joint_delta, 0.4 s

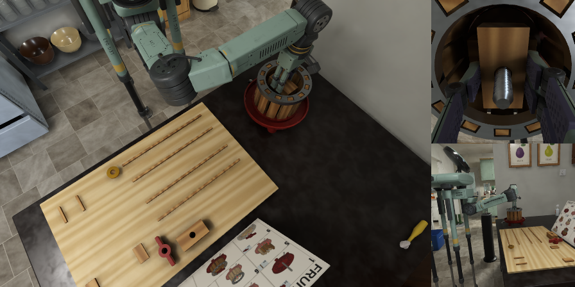R joints 9 105 -79 98 -73 98 82, 591 337 923, -1 0 -100, 18 -98 0, 46. Torso joints 590. Base. Camera 938 -102 1551, -36 19 -91, 46 89 0

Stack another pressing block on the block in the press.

R502490488511488487503490 B500500500
